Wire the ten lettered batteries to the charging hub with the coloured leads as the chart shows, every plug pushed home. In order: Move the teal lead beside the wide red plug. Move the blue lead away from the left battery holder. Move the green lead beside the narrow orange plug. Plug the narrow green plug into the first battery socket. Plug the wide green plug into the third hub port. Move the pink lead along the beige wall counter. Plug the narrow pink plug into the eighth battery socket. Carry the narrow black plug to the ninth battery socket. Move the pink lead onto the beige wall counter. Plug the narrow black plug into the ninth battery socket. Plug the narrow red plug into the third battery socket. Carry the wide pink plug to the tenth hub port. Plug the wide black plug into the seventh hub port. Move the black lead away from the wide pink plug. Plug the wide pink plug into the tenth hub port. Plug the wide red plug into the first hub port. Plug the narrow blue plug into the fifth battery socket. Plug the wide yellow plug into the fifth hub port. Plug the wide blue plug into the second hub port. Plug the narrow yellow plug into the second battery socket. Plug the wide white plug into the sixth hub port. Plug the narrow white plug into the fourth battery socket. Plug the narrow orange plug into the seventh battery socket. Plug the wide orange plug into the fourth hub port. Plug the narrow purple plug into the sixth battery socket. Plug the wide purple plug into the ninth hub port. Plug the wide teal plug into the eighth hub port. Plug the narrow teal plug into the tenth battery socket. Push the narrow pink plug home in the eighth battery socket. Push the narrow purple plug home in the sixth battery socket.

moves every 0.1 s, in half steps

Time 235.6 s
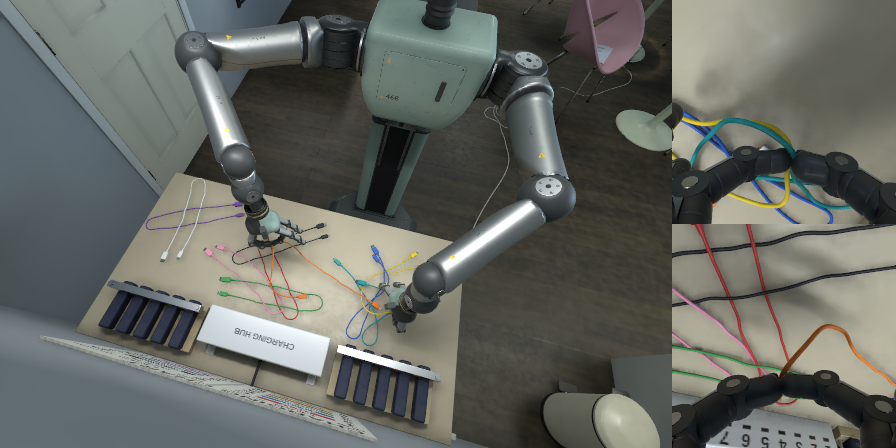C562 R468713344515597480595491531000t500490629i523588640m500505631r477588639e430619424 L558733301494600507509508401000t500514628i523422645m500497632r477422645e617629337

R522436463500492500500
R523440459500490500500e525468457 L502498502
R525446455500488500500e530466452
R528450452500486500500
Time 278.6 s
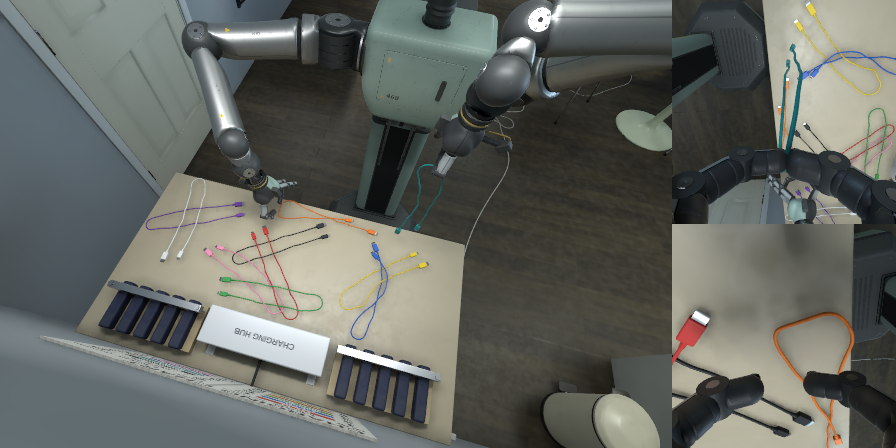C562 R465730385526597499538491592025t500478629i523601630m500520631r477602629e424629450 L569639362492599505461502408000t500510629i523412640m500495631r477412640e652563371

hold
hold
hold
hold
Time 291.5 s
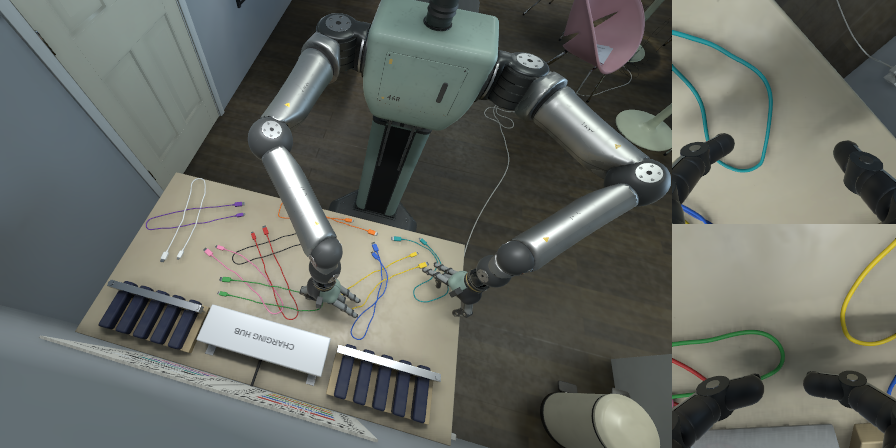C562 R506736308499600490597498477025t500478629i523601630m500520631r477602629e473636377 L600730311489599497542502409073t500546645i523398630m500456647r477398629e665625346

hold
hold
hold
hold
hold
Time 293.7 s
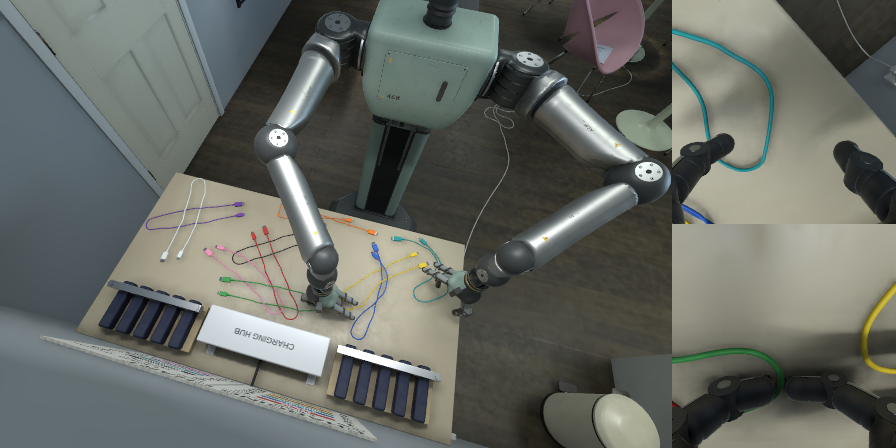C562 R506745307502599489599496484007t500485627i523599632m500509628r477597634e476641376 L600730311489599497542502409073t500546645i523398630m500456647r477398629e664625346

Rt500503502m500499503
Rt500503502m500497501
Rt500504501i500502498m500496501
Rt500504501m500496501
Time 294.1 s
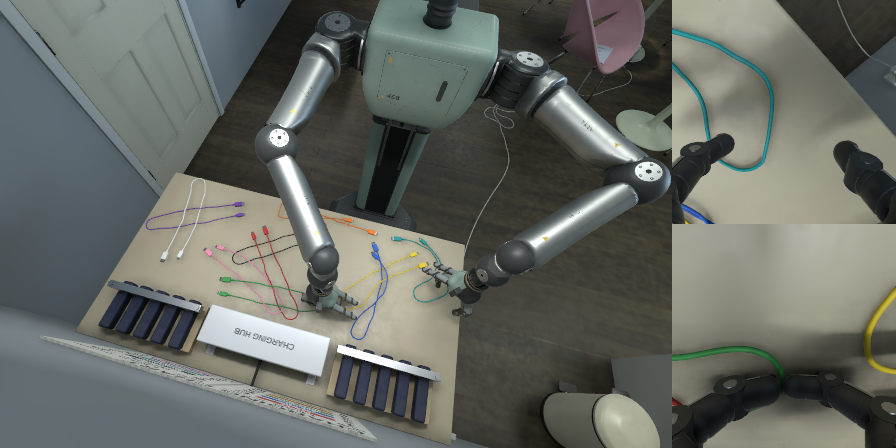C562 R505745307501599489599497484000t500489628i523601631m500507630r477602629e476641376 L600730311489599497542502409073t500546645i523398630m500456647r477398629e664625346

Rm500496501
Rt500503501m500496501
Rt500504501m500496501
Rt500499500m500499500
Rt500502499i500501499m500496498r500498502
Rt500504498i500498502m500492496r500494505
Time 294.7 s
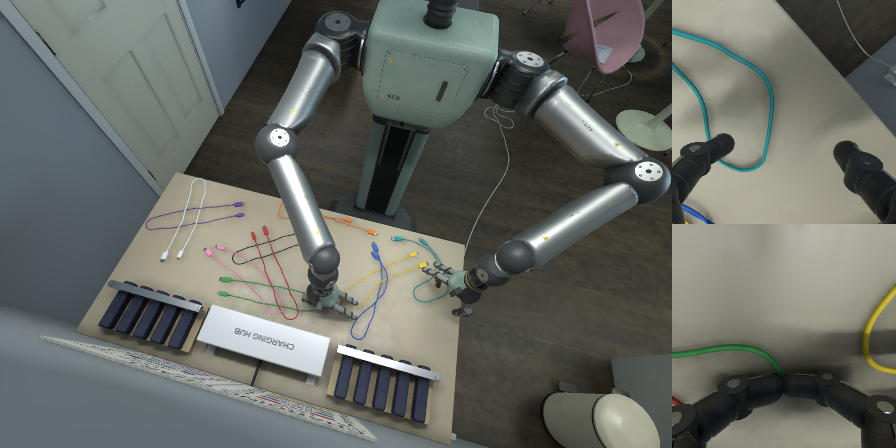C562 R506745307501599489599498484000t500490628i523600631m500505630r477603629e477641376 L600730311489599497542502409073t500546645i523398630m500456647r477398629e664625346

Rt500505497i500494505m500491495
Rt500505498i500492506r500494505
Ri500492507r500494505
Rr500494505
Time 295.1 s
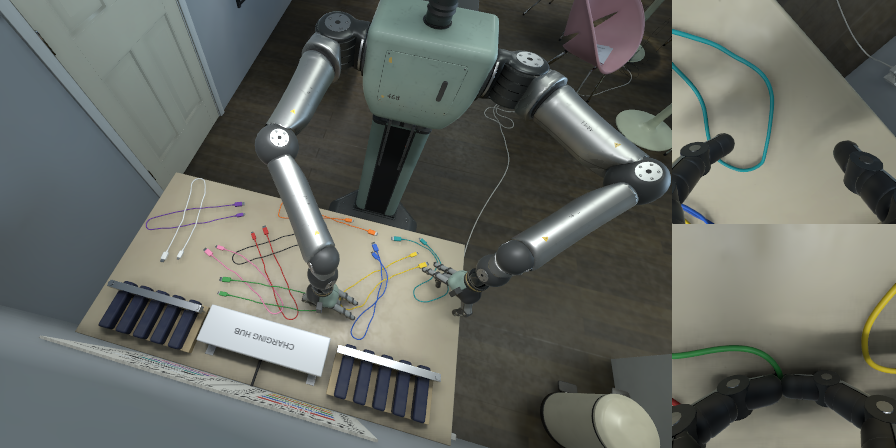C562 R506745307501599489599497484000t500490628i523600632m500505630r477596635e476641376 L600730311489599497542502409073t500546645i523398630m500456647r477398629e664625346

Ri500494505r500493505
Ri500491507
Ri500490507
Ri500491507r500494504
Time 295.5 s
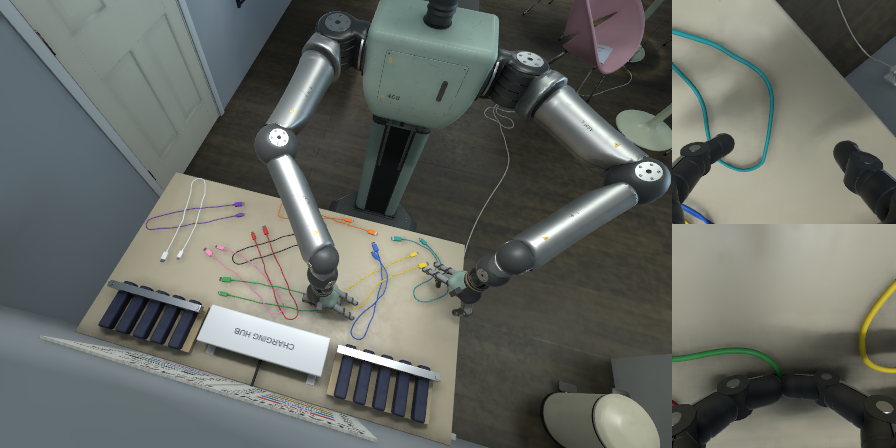C562 R506745307502599489599496484000t500490628i523598633m500505631r477593637e476641376 L600730311489599497542502409073t500546645i523398630m500456647r477398629e664625346

Rr500494504
Ri500493505
Ri500491506
R495504505
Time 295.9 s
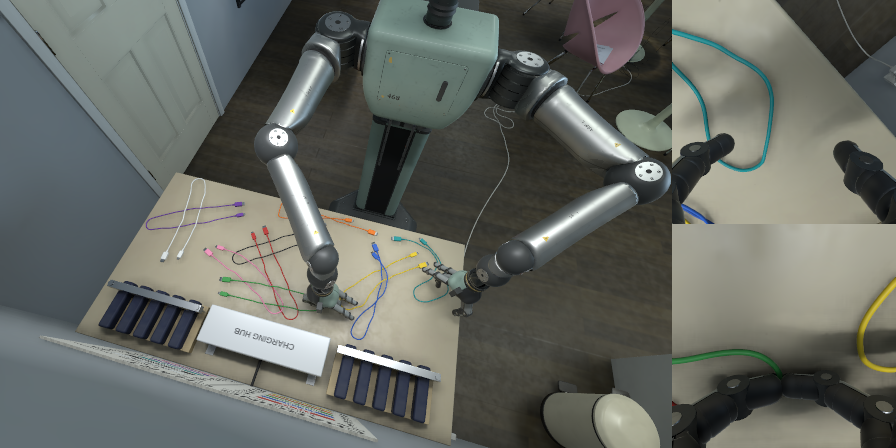C562 R506744307503599489599495484000t500490629i523596635m500505631r477591638e476641376 L600730311489599497542502409073t500546645i523398630m500456647r477398629e664625346

R495500505i500492506
R493494505
R491486507r500496502
R485478508r500497502
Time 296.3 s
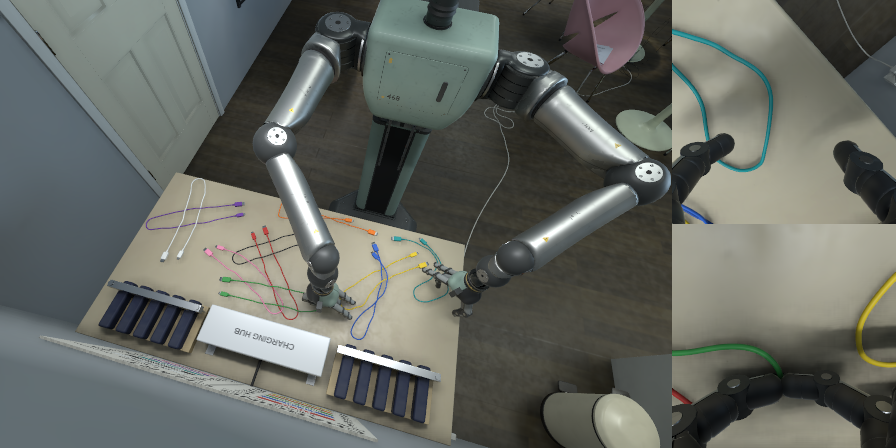C562 R505742307501599490599497484000t500490629i523590640m500505631r477586641e475639376 L600730311489599497542502409073t500546645i523398630m500456647r477398629e664625346

R478470509r500497502
R474464508r500497502
R477464507r500499501
R477466507t500503498m500494496r500501499
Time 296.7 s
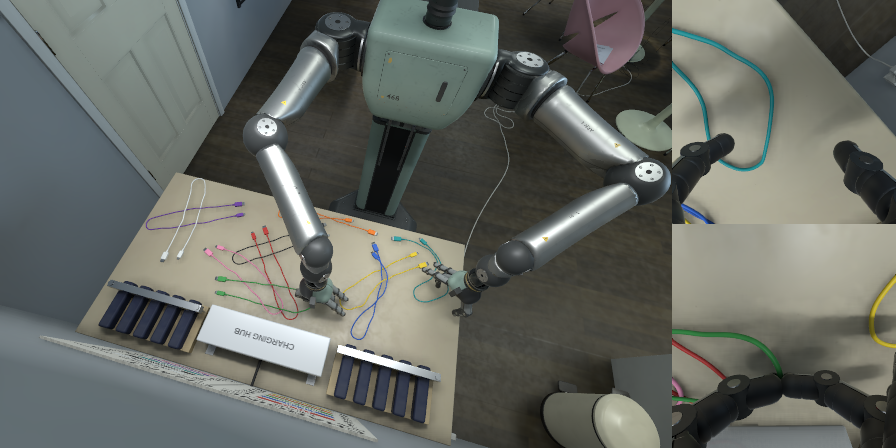C562 R500735309500599489599498484000t500490629i523587642m500505631r477585643e471635378 L600730311489599497542502409073t500546645i523398630m500456647r477398629e664625346

R475464506t500502499i500504497m500496498r500503498
R473460506i500505496r500506496
R469458507i500506496r500509494
R467456507i500507495
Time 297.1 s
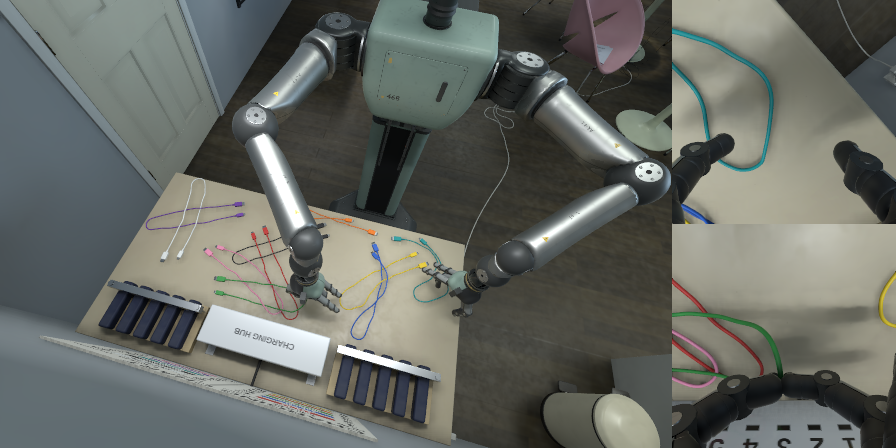C562 R494727309500599489599498484000t500490629i523588640m500505631r477589640e466630380 L600730311489599497542502409073t500546645i523398630m500456647r477398629e664625346

R466454509r500506496
R464450509
R462452510i500504497
R460452510500502500500r500502498e479464515
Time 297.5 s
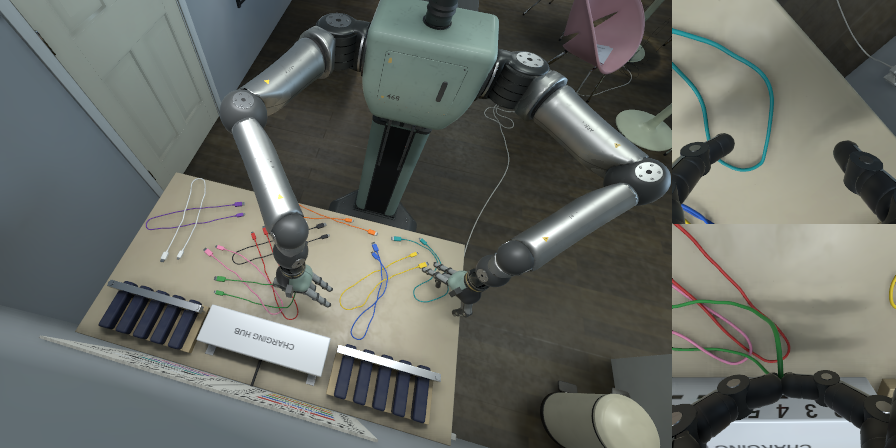C562 R486716311500599489599498484000t500490629i523591639m500505631r477593637e460625384 L600730311489599497542502409073t500546645i523398630m500456647r477398629e664625346

R458450512e486454514
R456450511e485458516
R455450513e487460516
R455450513e489458517
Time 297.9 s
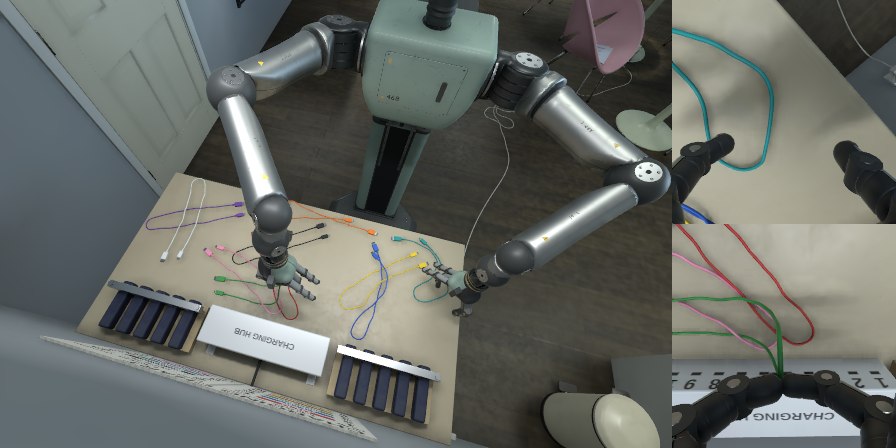C562 R476706313500599489599498483000t500490629i523592638m500505631r477590640e455615389 L600730311489599497542502409073t500546645i523398630m500456647r477398629e665625346

R455450513e489466517
R455450513
R455452513
R453448513e496464516
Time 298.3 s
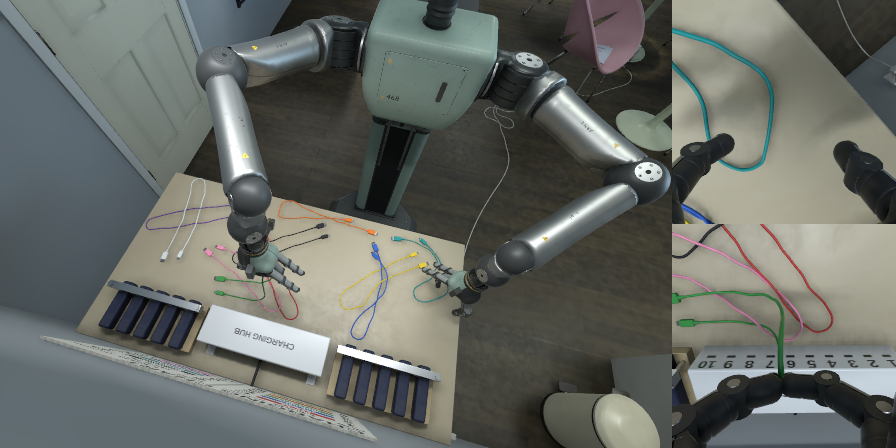C562 R466695315500599489599498483000t500490629i523592638m500505631r477589640e451608394 L600730311489599497542502409073t500546645i523398630m500456647r477398629e665625346

R455450513e500460514
R455450513
R457454514
R457454514
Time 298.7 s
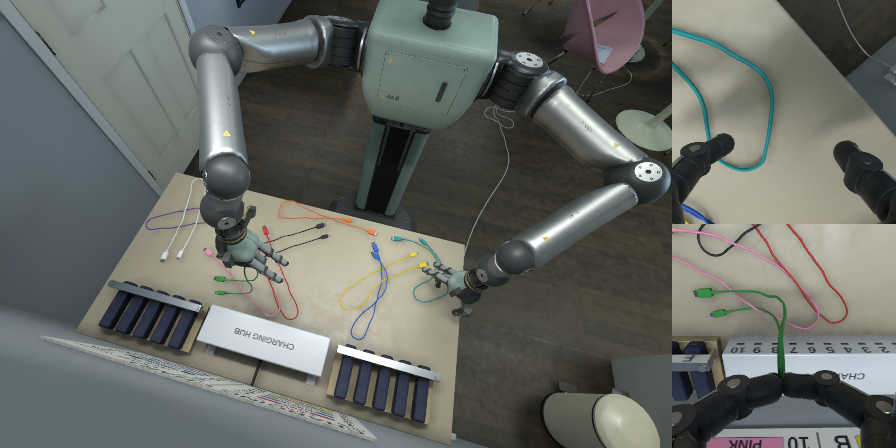C562 R457684318500599489599498483000t500490629i523592638m500505631r477589640e450601399 L600730311489599497542502409073t500546645i523398630m500456647r477398629e665625346

R460456512e503476509
R474472508e505482505
R493488505e507494495
Re507500493
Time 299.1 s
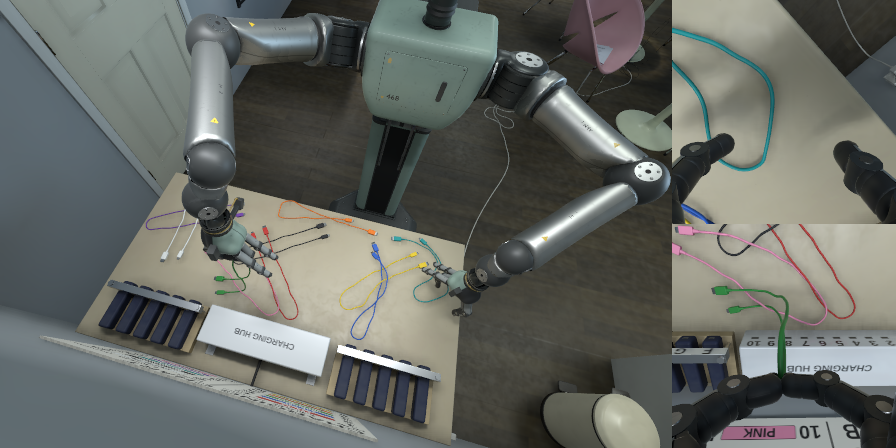C562 R452679319500599489599498483000t500490629i523592638m500505631r477589640e449597401 L600730311490599497542502409073t500546645i523398630m500456647r477398629e664625346

hold
R502500502
hold
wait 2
R504500503
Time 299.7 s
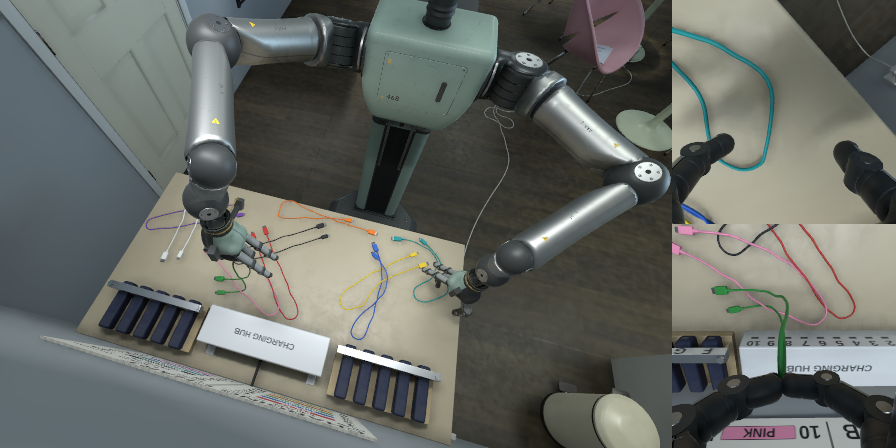C562 R452680319500599489599499483000t500490629i523592638m500505631r477589640e449597401 L600730311490599497542502409073t500546645i523398630m500456647r477398629e665625346

hold
hold
R499498504
hold
R491490505
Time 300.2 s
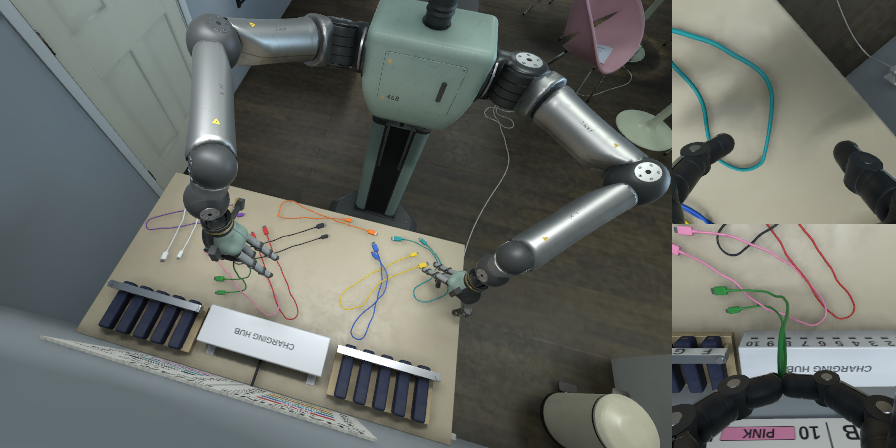C562 R452680319500599489599499483000t500490629i523592638m500505631r477589640e449597401 L600730311490599497542502409073t500546645i523398630m500456647r477398629e665625346

R476478508
R464470511
R462468510
R462468510
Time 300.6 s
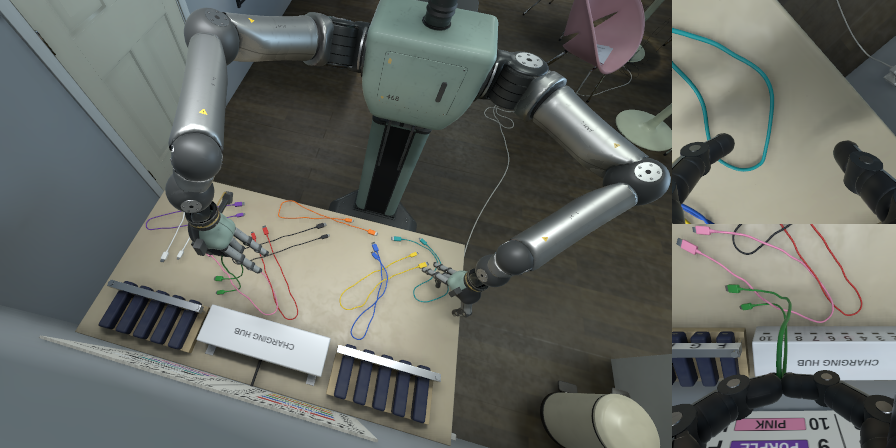C562 R445674320500599489599499483000t500490629i523592638m500505631r477589640e449595403 L600730311490599497542502409073t500546645i523398630m500456647r477398629e665625346

R462468510
R462466510e512480498
R464466511e516474498
R468464511
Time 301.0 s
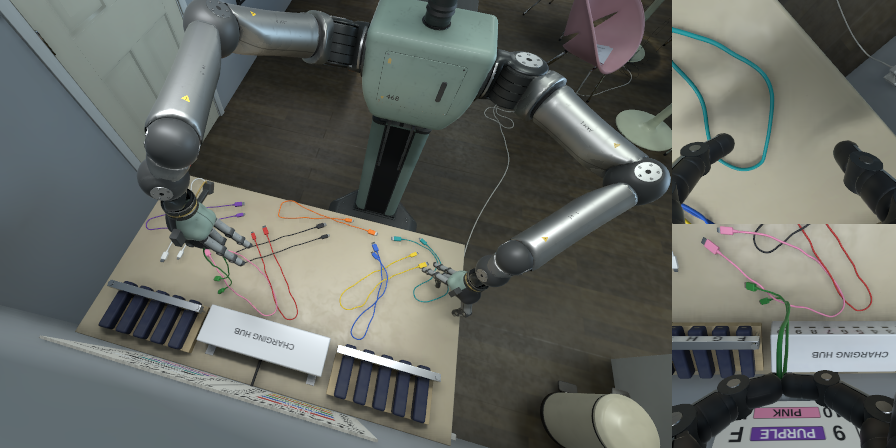C562 R437668322500599489599498483000t500490629i523592638m500505631r477589640e450591404 L600730311490599497542502409073t500546645i523398630m500456647r477398629e664625346

R472466510
R474466508
R479468507
R489466506
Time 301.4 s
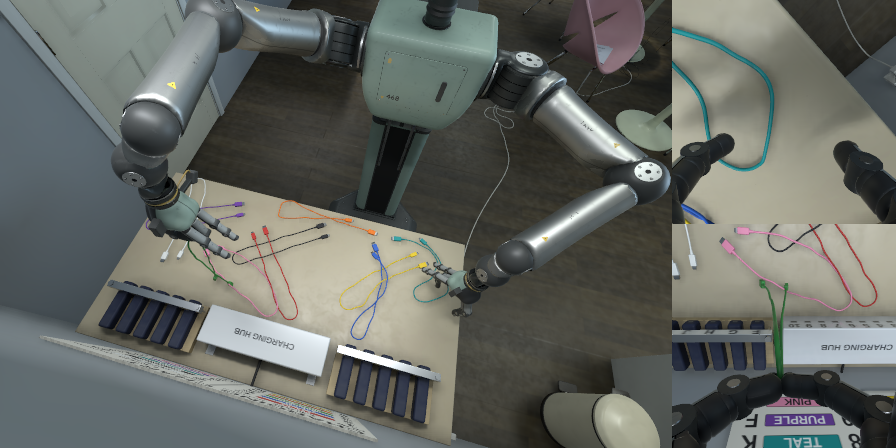C562 R431661323500599489599498483000t500490629i523592638m500505631r477589640e452588404 L600730311490599497542502409073t500546645i523398630m500456647r477398629e664625346

R495464509
R501464508
R507464509e524478492
R509462507e525474494
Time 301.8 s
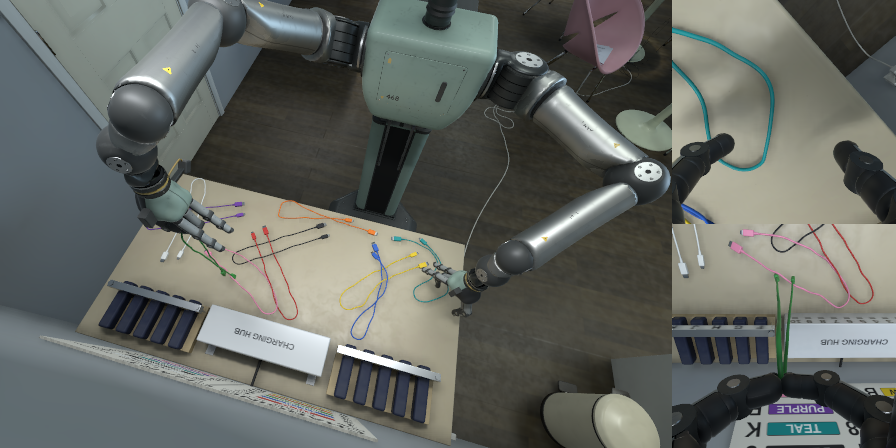C562 R431653324500599489599499483000t500490629i523592638m500505631r477589640e455584404 L600730311490599497542502409073t500546645i523398630m500456647r477398629e664625346

R509462507e525478494
R509472507e521486493
Re513496492
R501498504
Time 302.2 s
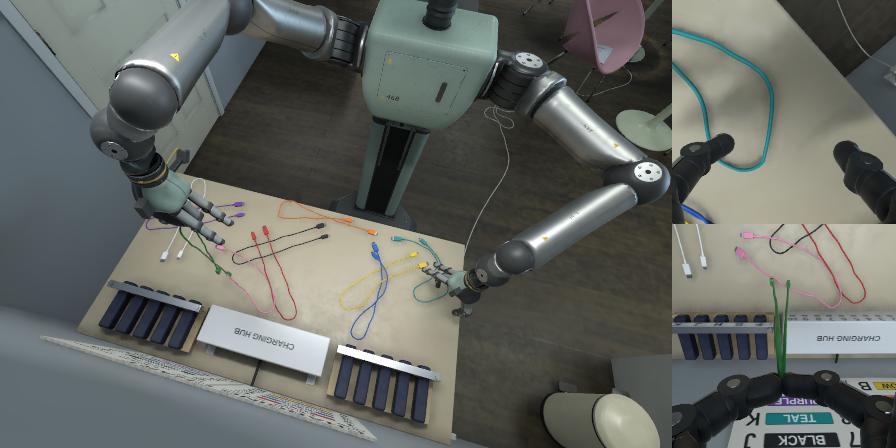C562 R432647325499599489599499483000t500490629i523592638m500505631r477589640e458580404 L600730311489599497542502409073t500546645i523398630m500456647r477398629e665625346

hold
hold
hold
hold
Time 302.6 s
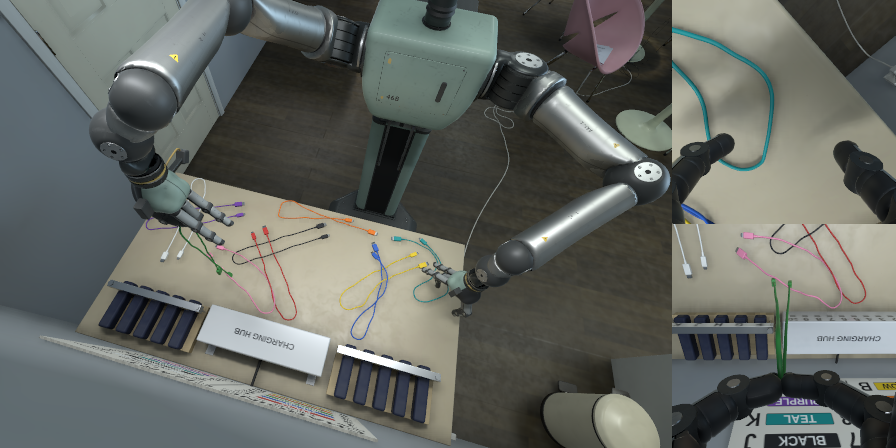C562 R432647325499599489599499483000t500490629i523592638m500505631r477589640e458580404 L600730311490599497542502409073t500546645i523398630m500456647r477398629e665625346

hold
R519498519
R537496536
R544494543e475484547
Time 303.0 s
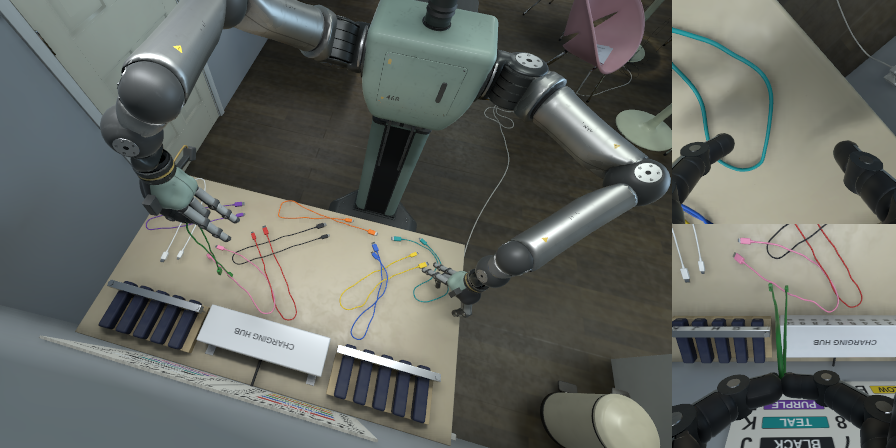C562 R436647328499599489599499483000t500490629i523592638m500505631r477589640e454578410 L600730311490599498542502409073t500546645i523398630m500456647r477398629e665625346

R546494544e485480544
R549496538e491484535
R549496534500500498500e490492527
R552494530e491494521
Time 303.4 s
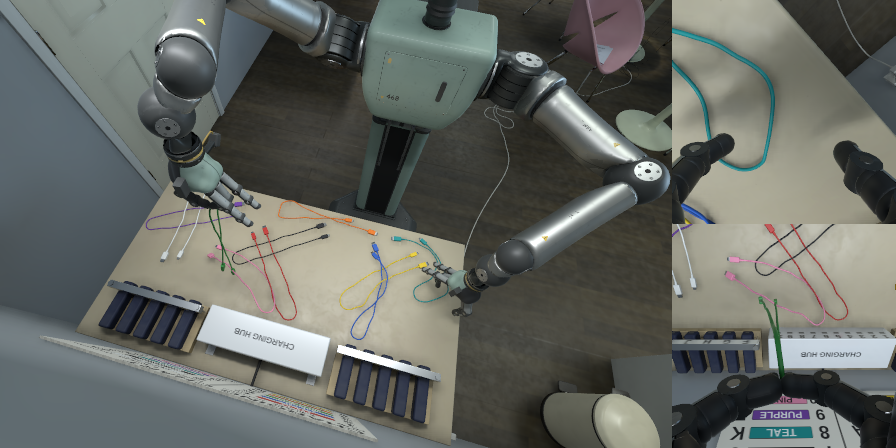C562 R446646336499599489599499483000t500490629i523592638m500505631r477589640e451575420 L600730311489599497542502409073t500546645i523398630m500456647r477398629e664625346

R546496527
R531496519
hold
hold
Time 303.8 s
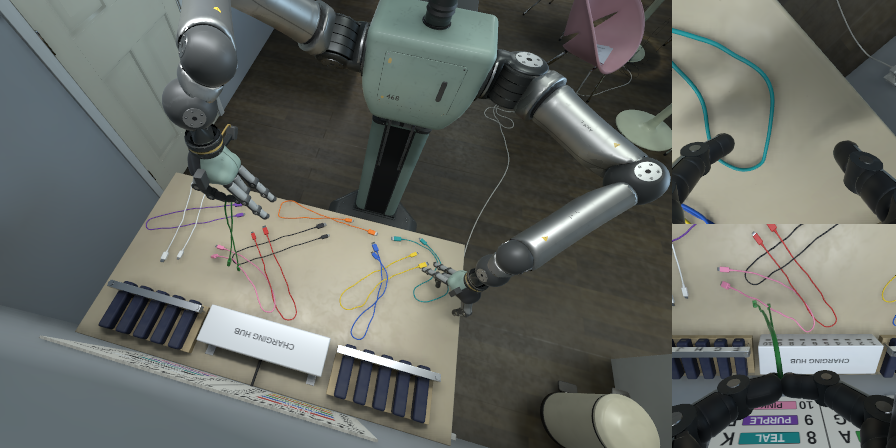C562 R453646340500599489599498483000t500490629i523592638m500505631r477589640e449574423 L600730311489599497542502409073t500546645i523398630m500456647r477398629e664625346

hold
hold
hold
hold
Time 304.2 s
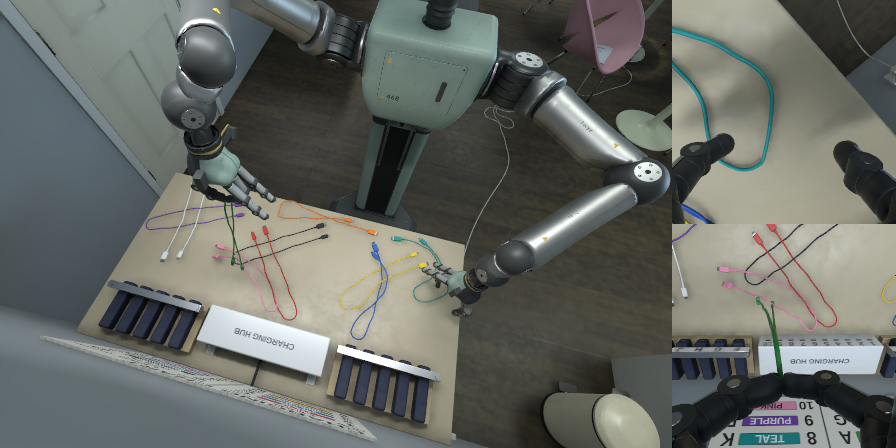C562 R453646340500599489599498483000t500490629i523592638m500505631r477589640e449574423 L600730311490599497542502409073t500546645i523398630m500456647r477398629e664625346

hold
hold
hold
hold
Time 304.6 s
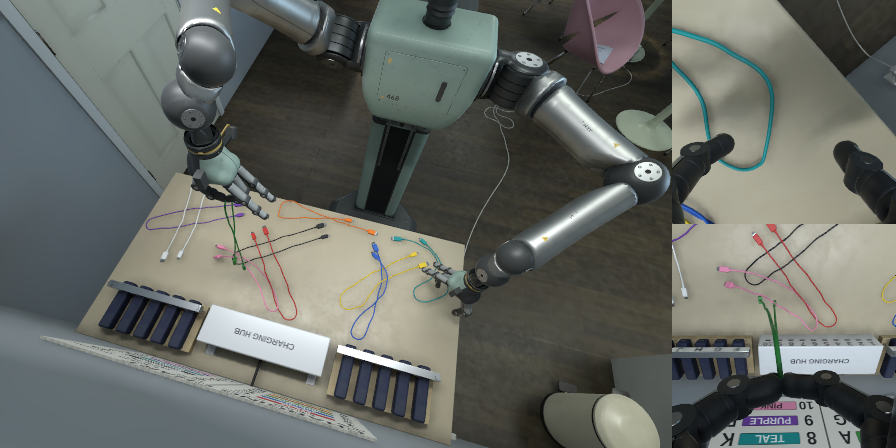C562 R453646340500599489599498483000t500490629i523592638m500505631r477589640e449574423 L600730311490599497542502409073t500546645i523398630m500456647r477398629e664625346

hold
hold
hold
hold
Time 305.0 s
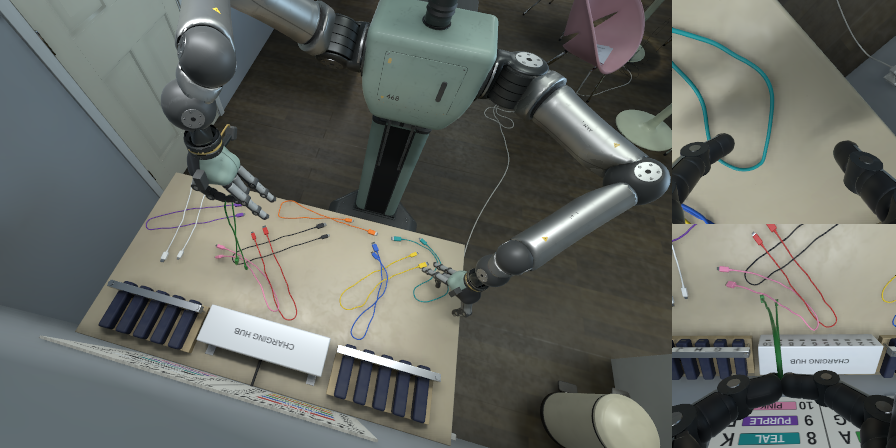C562 R453646340500599489599498483000t500490629i523592638m500505631r477589640e449574423 L600730311490599497542502409073t500546645i523398630m500456647r477398629e664625346

hold
hold
hold
hold
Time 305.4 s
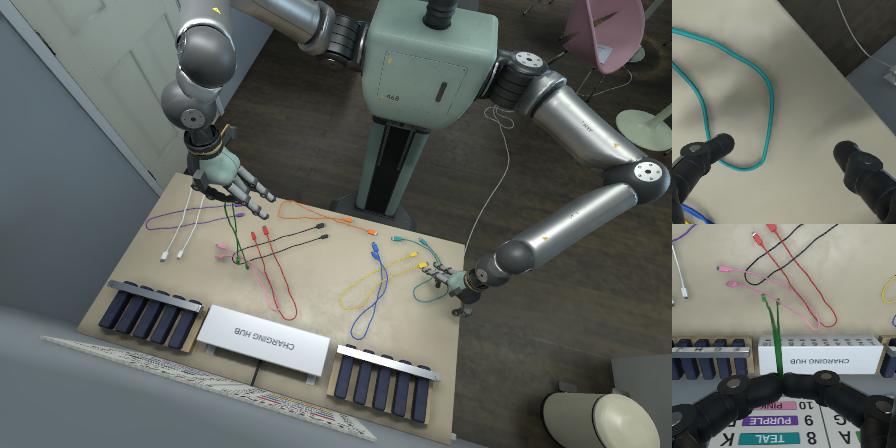C562 R453646340500599489599498483000t500490629i523592638m500505631r477589640e449574423 L600730311490599497542502409073t500546645i523398630m500456647r477398629e664625346

hold
hold
hold
hold
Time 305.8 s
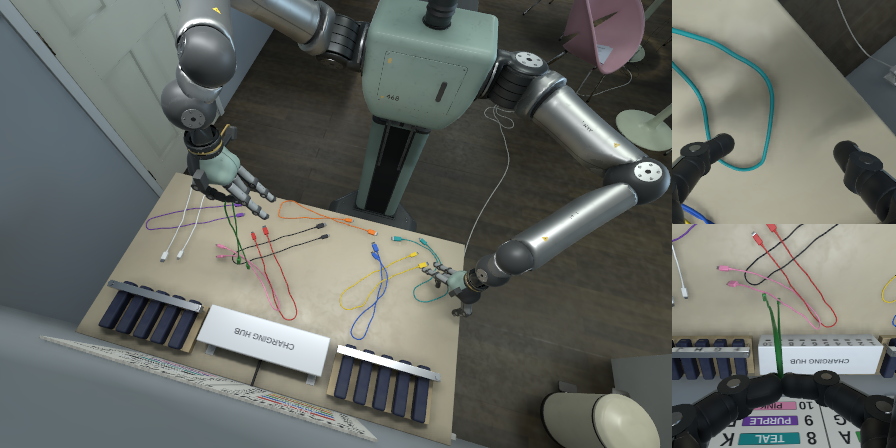C562 R453646340500599489599498483000t500490629i523592638m500505631r477589640e449574423 L600730311490599497542502409073t500546645i523398630m500456647r477398629e664625346

hold
hold
hold
hold
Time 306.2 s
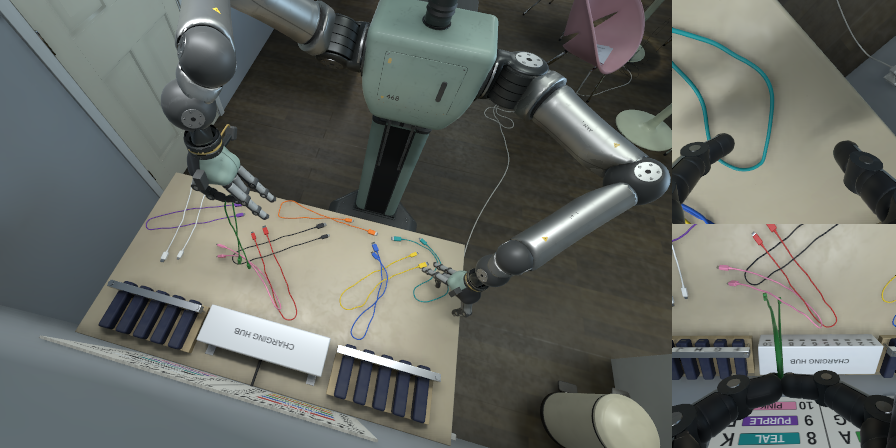C562 R453646340500599489599498483000t500490629i523592638m500505631r477589640e449574423 L600730311490599497542502409073t500546645i523398630m500456647r477398629e664625346

hold
hold
hold
hold
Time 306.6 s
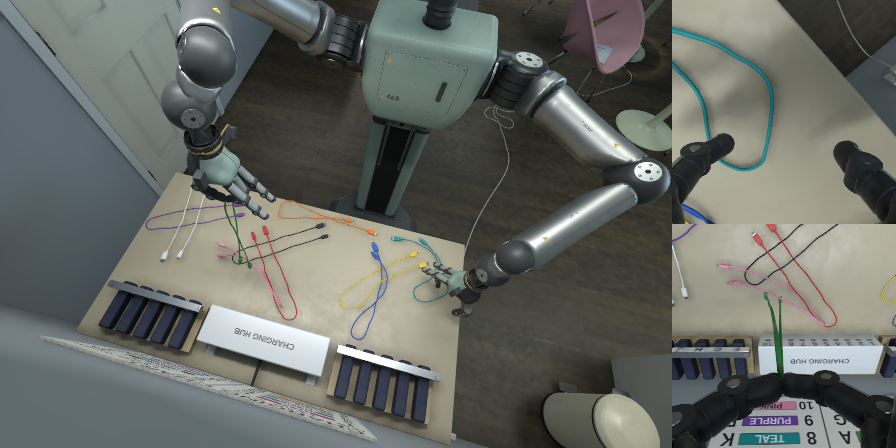C562 R453646340500599489599498483000t500490629i523592638m500505631r477589640e449574423 L600730311490599497542502409073t500546645i523398630m500456647r477398629e664625346

hold
hold
hold
hold
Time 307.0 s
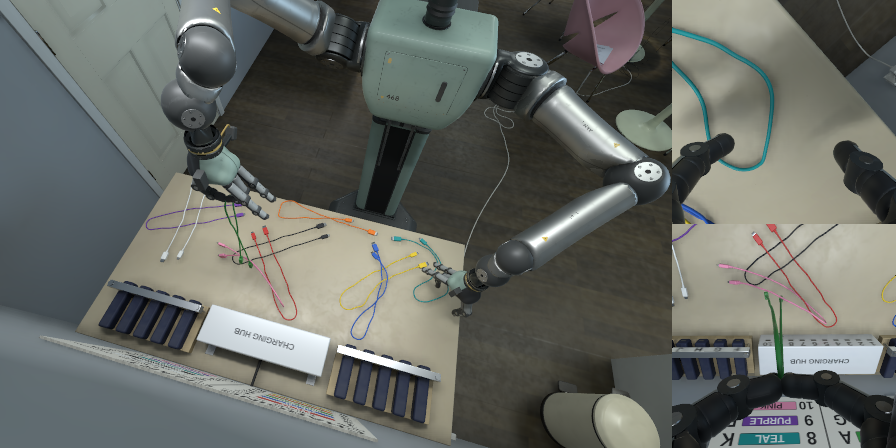C562 R453646340500599489599498483000t500490629i523592638m500505631r477589640e449574423 L600730311490599497542502409073t500546645i523398630m500456647r477398629e664625346

hold
hold
hold
hold
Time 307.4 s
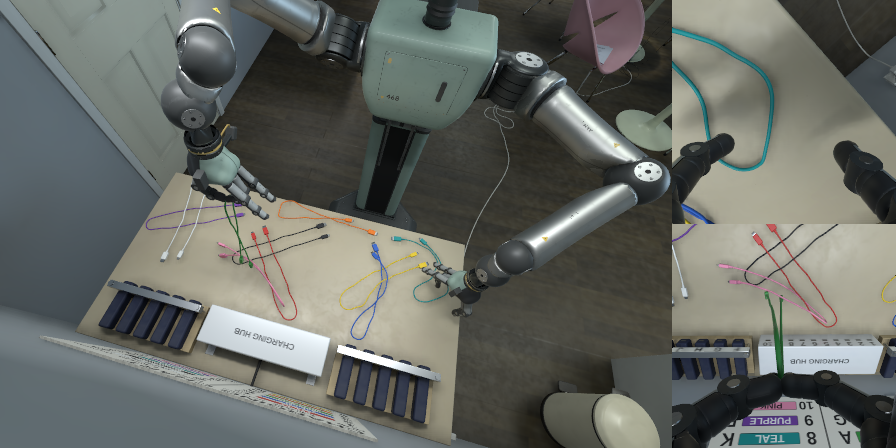C562 R453646340500599489599498483000t500490629i523592638m500505631r477589640e449574423 L600730311490599497542502409073t500546645i523398630m500456647r477398629e664625346

hold
hold
hold
hold
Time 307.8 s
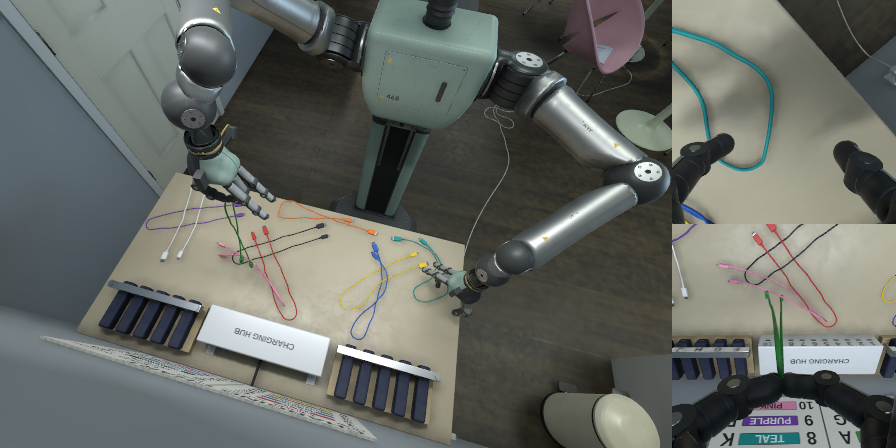C562 R453646340500599489599498483000t500490629i523592638m500505631r477589640e449574423 L600730311490599497542502409073t500546645i523398630m500456647r477398629e664625346

hold
hold
hold
hold
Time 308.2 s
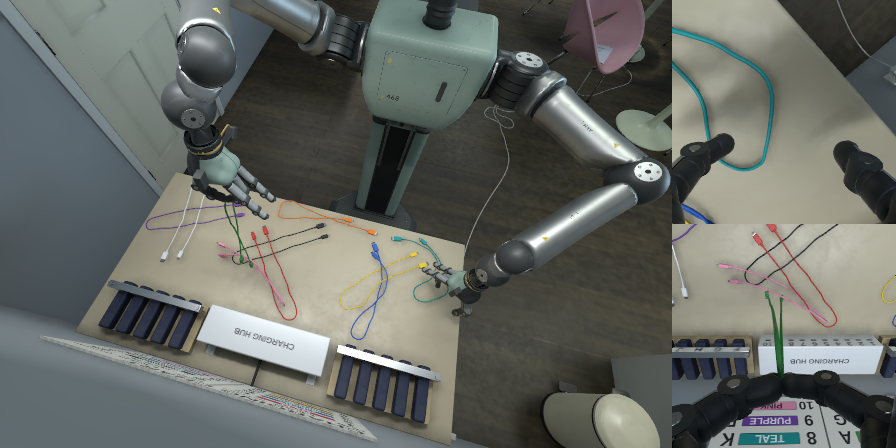C562 R453646340500599489599498483000t500490629i523592638m500505631r477589640e449574423 L600730311490599497542502409073t500546645i523398630m500456647r477398629e664625346

hold
R494500497500474500500
R489500492500448500500
R487502492500440500500m500495497
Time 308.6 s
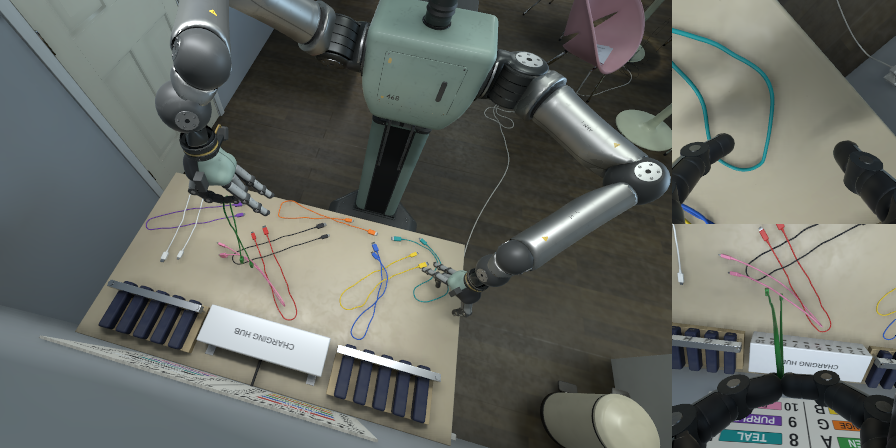C562 R451646339502599489600498503000t500490629i523592638m500505631r477589640e450574422 L600730311490599497542502409073t500546645i523398630m500456647r477398629e664625346

R487502492500440502500t500503498i500502499r500504497
R487500490500438502500t500504498i500500499m500494496r500503498e521492479
R487500492500438500500i500499501m500493495r500501499e524490475
R487500492500440500500t500505497i500497502m500492495e524492473
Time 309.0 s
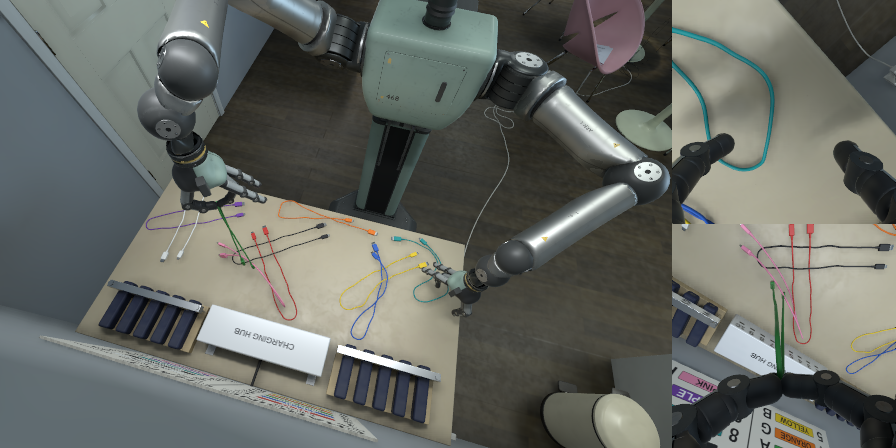C562 R448647336507599492588498547000t500490629i523592638m500505631r477590640e453573419 L600730311490599497542502409073t500546645i523398630m500456647r477398629e664625346

R487502492500440502500i500493504m500491495r500499500
R487502492500440502500i500497502
R489500490500440500500
R489500490500438500500t500506497
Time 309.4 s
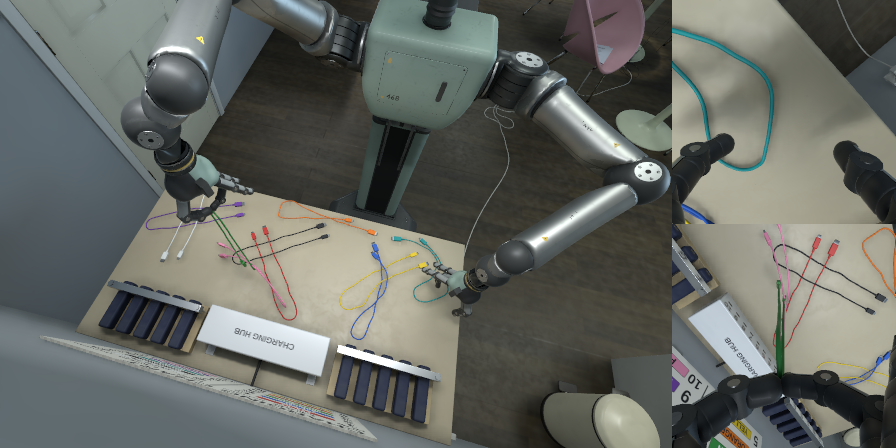C562 R446647334509599496558498581000t500490629i523585643m500505631r477584643e458572413 L600730311490599497542502409073t500546645i523398630m500456647r477398629e664625346

R489502492500442500500m500491494
R494502497498466500500
R500500502498488502500
R499496506500498502500t500505497m500492495
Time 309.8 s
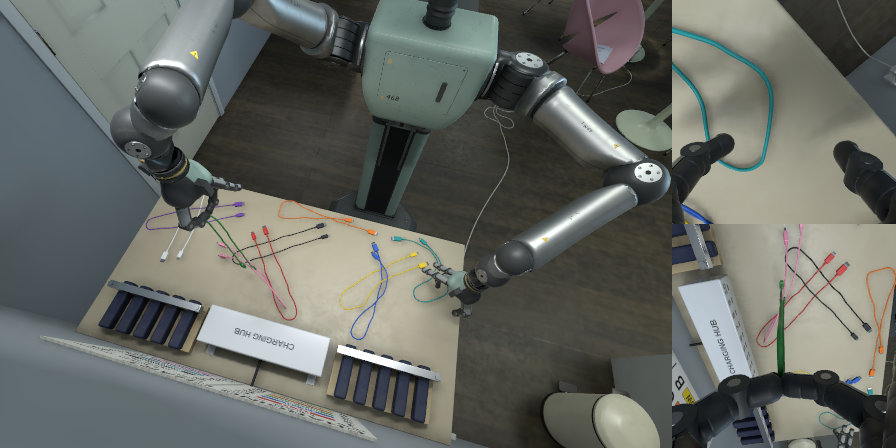C562 R444648332510599498534499594000t500490629i523587642m500505631r477584643e459574409 L600730311490599497542502409073t500546645i523398630m500456647r477398629e664625346

R501496504t500503498m500494497
Ri500505497m500495497r500507495
Ri500506496r500509494
Ri500506496
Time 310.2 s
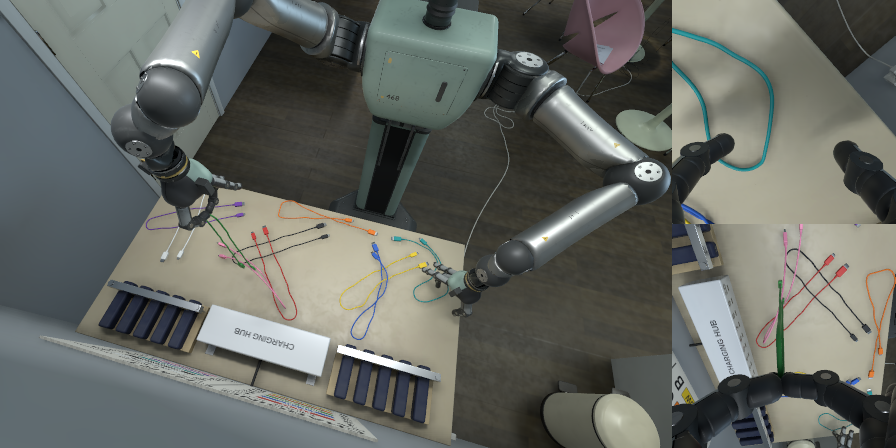C562 R444648332510599498534499594000t500490629i523590640m500505632r477586642e459575408 L600730311489599497542502409073t500546645i523398630m500456647r477398629e664625346

Ri500504497r500508494
hold
Rr500505496
Ri500502498
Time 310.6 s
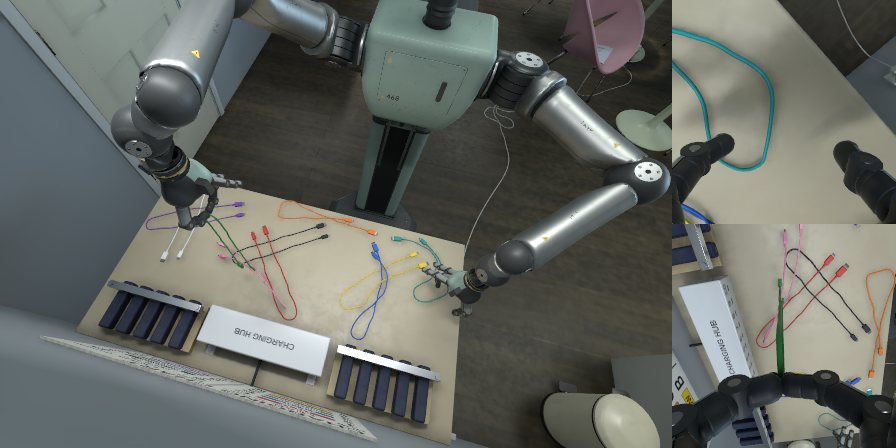C562 R444648332510599498534499594000t500490629i523592638m500505632r477589640e459574408 L600730311490599497542502409073t500546645i523398630m500456647r477398629e664625346

hold
hold
hold
hold
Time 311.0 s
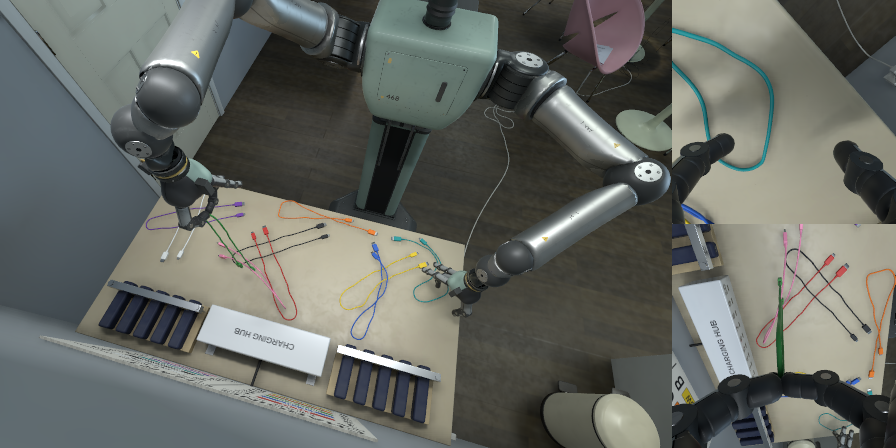C562 R444648332510599498534499594000t500490629i523590640m500505632r477589640e459574408 L600730311490599497542502409073t500546645i523398630m500456647r477398629e664625346

hold
hold
hold
hold
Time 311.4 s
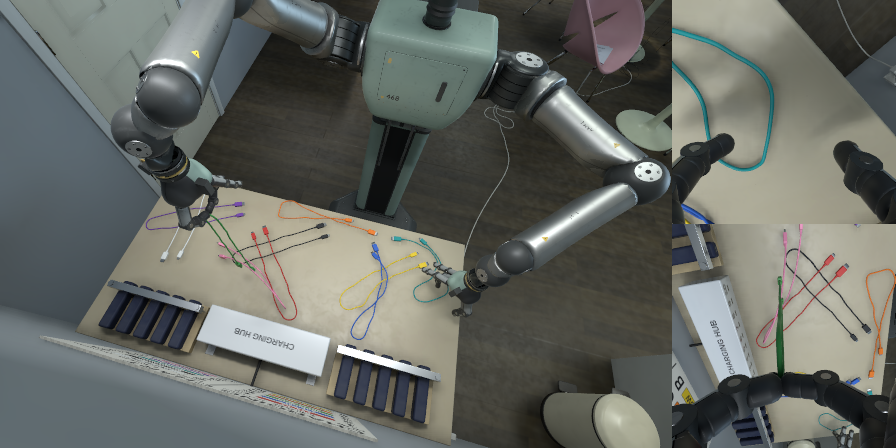C562 R444648332510599498534499594000t500490629i523589640m500505632r477589640e459574408 L600730311490599497542502409073t500546645i523398630m500456647r477398629e664625346

hold
hold
R505484507500522500500
R511468510500544498500
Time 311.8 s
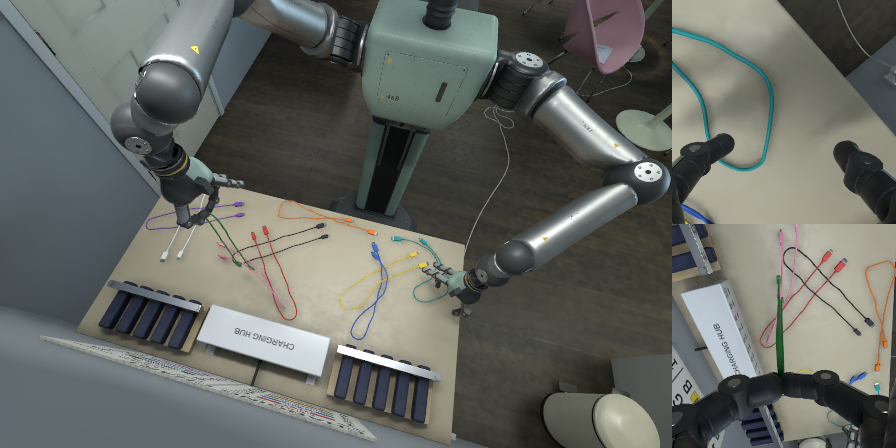C562 R445646333510599497544498590000t500490629i523589640m500505632r477589640e459574409 L600730311490599497542502409073t500546645i523398630m500456647r477398629e664625346

R515462510498550500500e504486511
R515462508500552500500t500504498i500504497m500494496r500504497e512480514
R515464508500550500500t500504497i500503498m500493495r500503498e513480508
R515464506500550500500t500505497i500501499m500492495r500502499e513482510
